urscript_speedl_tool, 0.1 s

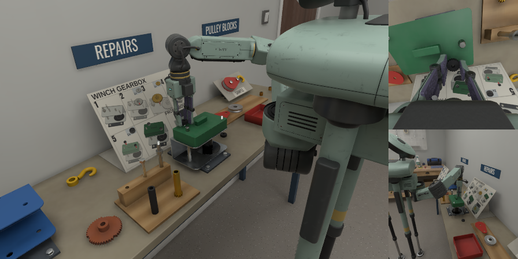R -57 373 786, 0 100 0, -79 0 -61, 27. Base. Camera 536, -3 47 88, 100 5 0

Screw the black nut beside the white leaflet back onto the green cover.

speedl(in_tool([0.000, 0.000, 0.000, 0.00, 0.00, -0.44]), a=5)
rq_move(166)
set_base([0.000, 0.000, 0.00])
